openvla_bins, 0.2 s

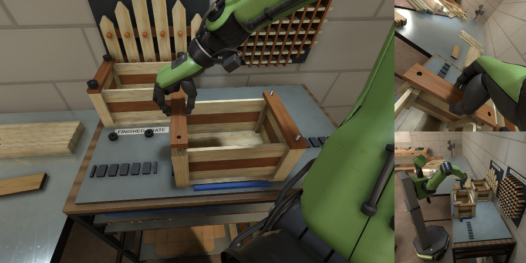R -57 -56 468, -6 68 73, -100 0 -9, 33, tips 16 13 125, 23 61 126, 6 62 125, -10 43 56. Base. Head -35 47. Camera 1365, 0 -68 -73

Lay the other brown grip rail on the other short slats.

128 131 131 128 128 128 49 128 128 128 128 128 128 128 128 128 128 128 128 128 128 128 128 128
